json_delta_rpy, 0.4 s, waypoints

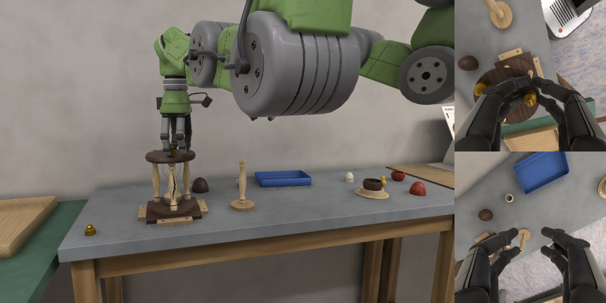R 543 -194 262, 0 0 -100, -80 -60 0, 37, tips 18 -27 147, 18 26 147, -18 26 147, -18 -26 147. L 550 95 189, 0 0 -100, -73 68 0, 3, tips 18 11 145, 18 -8 144, -18 -17 146, -18 18 147. Base. Camera -131 440 334, 79 -58 -20, -60 -80 -1

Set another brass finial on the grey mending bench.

{"right": {"position": {"x": -0.2, "y": 0.1, "z": 0.1}, "thumb": {"thumb_x": 0.0, "thumb_y": -0.2, "thumb_z": 0.0}, "index": {"index_x": 0.0, "index_y": 0.3, "index_z": 0.1}, "middle": {"middle_x": 0.0, "middle_y": 0.3, "middle_z": 0.1}, "ring": {"ring_x": 0.0, "ring_y": -0.3, "ring_z": 0.1}}, "left": {"position": {"x": 0.7, "y": -0.8, "z": 10.0}, "rotation": {"roll": -0.1, "pitch": -0.1, "yaw": 3.7}, "grip": 0.00, "thumb": {"thumb_x": 0.0, "thumb_y": -4.3, "thumb_z": -1.6}, "index": {"index_x": 0.0, "index_y": 5.1, "index_z": -2.1}, "middle": {"middle_x": 0.0, "middle_y": 13.8, "middle_z": -4.9}, "ring": {"ring_x": 0.0, "ring_y": -14.9, "ring_z": -4.9}}}
